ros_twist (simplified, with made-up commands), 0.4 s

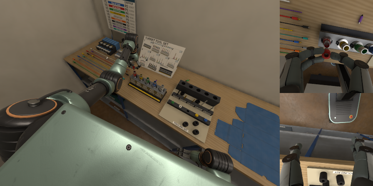R 227 -257 47, 1 0 -100, 1 100 0, 126, tips 0 -75 146, 12 74 147, -12 74 147. L 650 327 195, 0 -1 -100, -5 -100 1, 13, tips 0 17 130, 12 -13 131, -12 -12 131. Base. Head 24 57. Camera 117 31 737, 50 23 -84, 41 -91 0

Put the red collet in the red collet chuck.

right_twist: {linear: {x: 0.000, y: -0.001, z: 0.000}, angular: {x: 0.00, y: 0.00, z: 0.00}}
right_gripper: {position: 0.126}
right_thumb: {thumb_x: 0.000, thumb_y: 0.000, thumb_z: 0.000}
right_index: {index_x: 0.000, index_y: 0.000, index_z: 0.000}
right_middle: {middle_x: 0.000, middle_y: 0.000, middle_z: 0.000}
left_twist: {linear: {x: 0.005, y: -0.003, z: -0.020}, angular: {x: 0.06, y: -0.02, z: 0.00}}
left_gripper: {position: 0.000}
left_thumb: {thumb_x: 0.000, thumb_y: 0.000, thumb_z: 0.000}
left_index: {index_x: 0.000, index_y: 0.000, index_z: 0.000}
left_middle: {middle_x: 0.000, middle_y: 0.000, middle_z: 0.000}
cmd_vel: {linear: {x: 0.000, y: 0.001}, angular: {z: 0.000}}
head: {pan: 0.00, tilt: 0.00}
